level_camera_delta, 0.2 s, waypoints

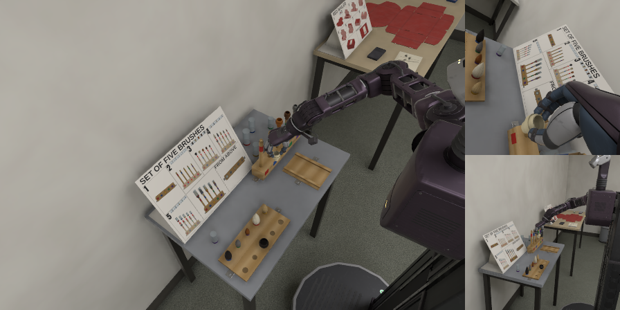R 98 868 710, -5 100 5, -99 -4 -13, 19, tips 13 22 104, 20 54 105, 5 54 105, -8 35 48, -18 34 44. Base. Camera 1058, -5 77 63, 100 7 0

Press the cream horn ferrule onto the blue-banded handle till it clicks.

R495470547500500500485t501515496i499493498m500492497r500500500l500501499 B500500500
